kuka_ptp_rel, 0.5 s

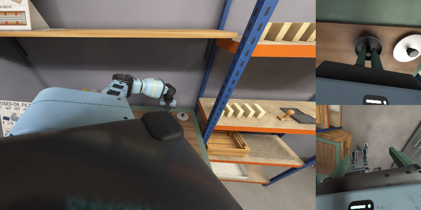R joints 146 43 -101 90 121 -109 49, 431 -259 483, 0 -1 -100, 0 -100 1, 110. L joints 78 75 -85 76 89 -69 51, 417 591 40, 0 -1 -100, 77 -64 1, 15. Torso joints 493. Base. Head 64 38. Camera 84 78 599, 34 71 -62, 90 -44 0

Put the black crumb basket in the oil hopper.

R: PTP_REL {A1 0.02, A2 0.07, A3 0.00, A4 0.07, A5 0.01, A6 0.00, A7 0.01}
L: PTP_REL {A1 1.56, A2 2.03, A3 1.21, A4 2.96, A5 -0.82, A6 -2.62, A7 1.11}
L: GRIP(8.4)
